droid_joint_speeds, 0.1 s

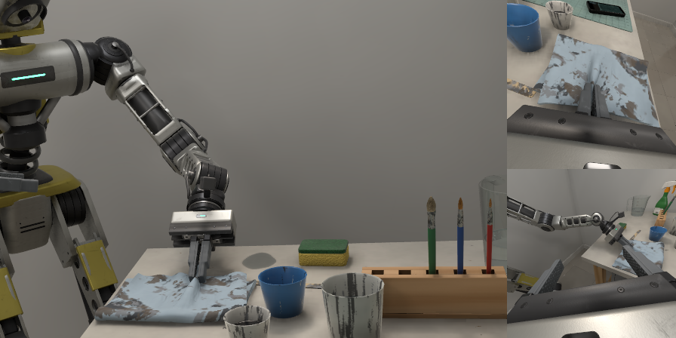R joints 20 35 -1 105 -75 81 -60, 441 -161 954, 18 95 -26, 98 -16 11, 110. L joints 45 11 -37 60 -123 42 -30, 661 36 785, 60 -58 -56, -70 -72 0, 5. Torso joints 340. Camera 1748 -616 1284, -79 57 -25, 60 80 -8

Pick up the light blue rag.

[-0.01, 0.00, 0.00, 0.01, 0.00, 0.00, 0.00, 0.00, 0.04, 0.14, -0.01, 0.41, -0.16, 0.25, 0.38, 0.96, 0.000]
